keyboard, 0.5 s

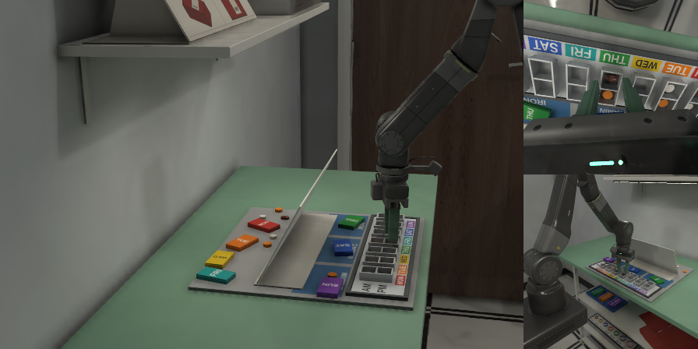R 265 591 1487, 0 100 0, 1 0 -100, 33. Base. Camera 645, -1 29 96, 100 3 0

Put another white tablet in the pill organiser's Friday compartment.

> a45 r67 w15 i1 e5 j2 x8
